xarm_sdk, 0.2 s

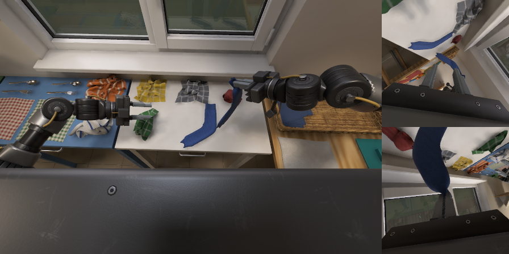R 498 -170 1104, 63 57 -54, -67 74 0, 4. L 449 177 990, 21 -89 -41, 69 -16 70, 38. Base. Head 0 64. Camera 112 0 1539, 44 0 -90, 0 -100 0
right.set_servo_cartesian([498.1, -170.3, 1103.7, 179.6, 57.6, -138.4])
right.set_gripper_position(27)
left.set_servo_cartesian([448.5, 177.3, 990.4, 120.1, 35.8, 32.1])
left.set_gripper_position(295)
base.move(0.0, 0.0, 0.0)
head.move(0.1, 64.2)

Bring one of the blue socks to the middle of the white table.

right.set_servo_cartesian([485.2, -134.9, 1103.7, 179.6, 58.3, -136.3])
right.set_gripper_position(32)
left.set_servo_cartesian([448.6, 177.5, 990.2, 120.1, 35.8, 32.1])
